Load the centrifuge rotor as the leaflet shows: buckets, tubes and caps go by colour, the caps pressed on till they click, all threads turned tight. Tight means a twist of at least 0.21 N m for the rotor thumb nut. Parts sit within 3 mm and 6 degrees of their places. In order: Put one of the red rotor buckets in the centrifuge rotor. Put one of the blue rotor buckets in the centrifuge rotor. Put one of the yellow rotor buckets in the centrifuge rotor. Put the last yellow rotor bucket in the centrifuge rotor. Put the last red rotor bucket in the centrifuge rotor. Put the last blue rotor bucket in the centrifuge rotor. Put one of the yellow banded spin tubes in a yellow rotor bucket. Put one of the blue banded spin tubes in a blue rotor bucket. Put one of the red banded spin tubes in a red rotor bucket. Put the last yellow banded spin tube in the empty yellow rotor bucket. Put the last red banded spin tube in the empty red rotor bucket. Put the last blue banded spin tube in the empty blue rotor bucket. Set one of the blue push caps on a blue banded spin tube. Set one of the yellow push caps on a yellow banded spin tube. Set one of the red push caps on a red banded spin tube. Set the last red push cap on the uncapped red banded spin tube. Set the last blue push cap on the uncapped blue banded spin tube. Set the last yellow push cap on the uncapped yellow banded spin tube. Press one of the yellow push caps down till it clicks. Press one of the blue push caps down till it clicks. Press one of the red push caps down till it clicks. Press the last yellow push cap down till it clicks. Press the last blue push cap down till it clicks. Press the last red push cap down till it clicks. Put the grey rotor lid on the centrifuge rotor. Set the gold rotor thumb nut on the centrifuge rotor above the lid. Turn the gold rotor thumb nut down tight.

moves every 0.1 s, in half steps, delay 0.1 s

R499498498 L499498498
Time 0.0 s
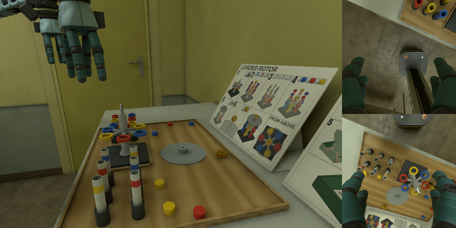C516 R453506356500600500444500583112t519434631i519566631m481566631r481434631e447458279 L395499432500600500556500417112t519566631i519434631m481434631r481566631e321455446

B503503497
B509509489
B518518478
R499502506 B528527467
B537535458
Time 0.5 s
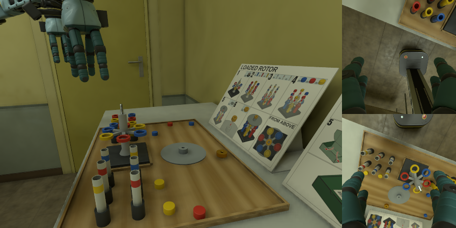C516 R456506356500600500448500585112t519434631i519566631m481566631r481434631e447458281 L401498434500600500552500415112t519566631i519434631m481434631r481566631e326455451

B543541451
B547544446
B549545444
L496498495 B548545444
B545543447
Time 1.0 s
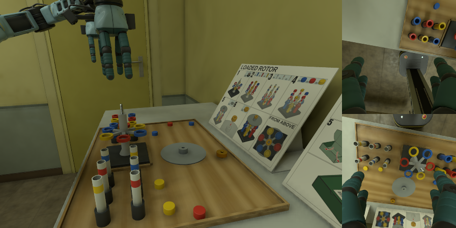C516 R469506365500600500464500593112t519434631i519566631m481566631r481434631e446458291 L429499452500600500536500407112t519566631i519434631m481434631r481566631e356455479

B541538452
R496498495 B535532460
B526525470
B516516481
B507507491
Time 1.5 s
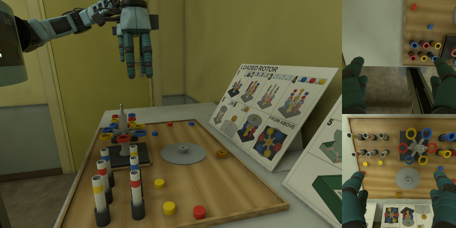C516 R480507369500600500478500598112t519434631i519566631m481566631r481434631e446458299 L454499461499600500522500402112t519566631i519434631m481434631r481566631e388455500

hold
hold
hold
hold
hold
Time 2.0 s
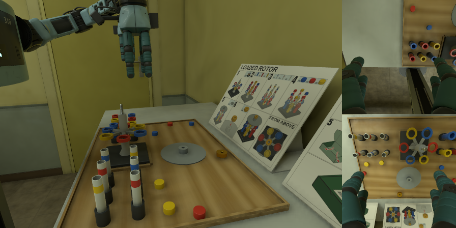C516 R480506368500600500479500598112t519434631i519566631m481566631r481434631e446458300 L454499460500600500521500402112t519566631i519434631m481434631r481566631e391455502

hold
hold
hold
R498496497t500512500i500488500m500488500r500512500 L495496496500502500500t500488500i500512500m500512500r500488500
R498494494 L494498495500504500500
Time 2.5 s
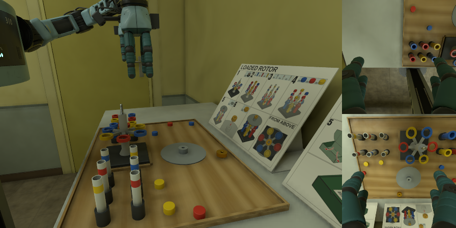C516 R480506369500600500479500598112t519434631i519566631m481566631r481434631e446458300 L455499461500600500521500402112t519566631i519434631m481434631r481566631e391455502

R496492488t500511500i500489500m500489500r500511500 L489502488500510503500t500489500i500511500m500511500r500489500
R492492476500498497500t500510499i500490499m500490499r500510499 L481512482500516503500t500489499i500510499m500510499r500490499
R490498463502496496500t500511500i500490500m500490500r500510500 L474524475499522506500t500489500i500511500m500511500r500489500
R487506452501496494500t500511500i500489500m500489500r500511500 L470534470499526506500t500489500i500511500m500511500r500489500
R485514444501496494500t500512500i500489500m500489500r500511500 L469542468499528506500t500488500i500512500m500512500r500488500
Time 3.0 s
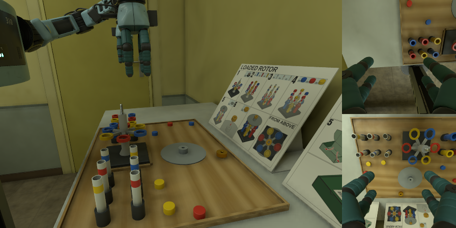C516 R479505365501600501478500597079t519454631i519548631m481548631r481452631e445458297 L452501458498600500512500401078t519546631i519452631m481452631r481548631e391456502

R486520441501494494500t500511500i500489500m500489500r500511500 L469548468499530506500t500488500i500511500m500511500r500489500
R484524439t500511500i500489500m500489500r500511500 L470550470499528506500t500488500i500511500m500511500r500489500
R484526439500494497500t500512500i500489500m500489500r500511500 L468554471500528507500t500489500i500512500m500512500r500488500
R483530440500496497500t500512500i500488500m500488500r500512500 L471554472500528507500t500495500i500511500m500511500r500489500
R484532442501494494500t500512500i500488500m500488500r500512500 L471558472501528504500t500496500i500505500m500505500r500495500
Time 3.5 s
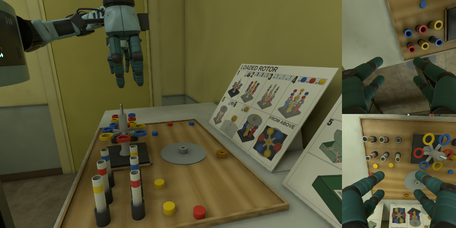C516 R477510353505600502474500597047t519470631i519533632m481533632r481467632e439462286 L446511452493600501491500400046t519529631i519467631m481467631r481533631e392459502

R485534444t500506500i500488500m500488500r500512500 L472558473501526504500t500499500
R486534445501494494500t500504500i500494500m500494500r500506500 L472560473501524504500t500491498i500511497m500511497r500489497e515510494
R485536446t500504499i500495499m500495499r500505499 L475562476501522504500t500499500i500502500m500502500r500498500e517510492
R486538448501496494500t500501500 L476564475501522504500t500492498i500513497m500513497r500488497e518514494
R484540449501496494500 L478566477501522504500t500503501i500497501m500497501r500503501
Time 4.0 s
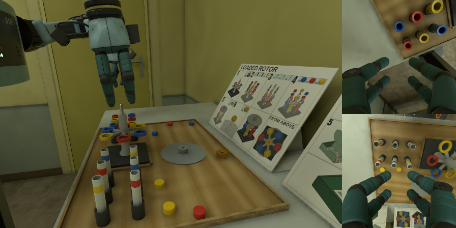C516 R474517341508600503471500596025t519481631i519521631m481521631r481479631e430467276 L441524446490599503474501404032t519524631i519476630m481476630r481524630e395462502

R486542451i500499500m500499500r500501500 L479568478501520504500
R487544452502496496500 L481570482500518503500
R488546454500496497500 L484570485500514503500
R488550457500496497500 L486568488501512502500r500501500
R487552460500496497500 L488562491501510502500
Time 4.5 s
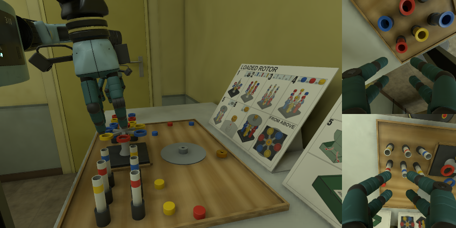C516 R472526331511599504468500595024t519480631i519520631m481520631r481480631e420472268 L437538442488599505461500408036t519526631i519474631m481474631r481526631e399467500

R489552466500496497500 L491554494
R491552472 L493544498
R493548478500498497500 L497530500
R494544485 L498520501
R496536491
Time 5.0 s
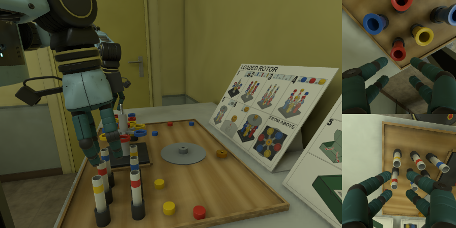C516 R471537325513599505466499594024t519480631i519520631m481520631r481480631e414476265 L436548441487599506458500409036t519526631i519474631m481474631r481526631e402471499

R496528495
R498520497
R497512500
hold
hold
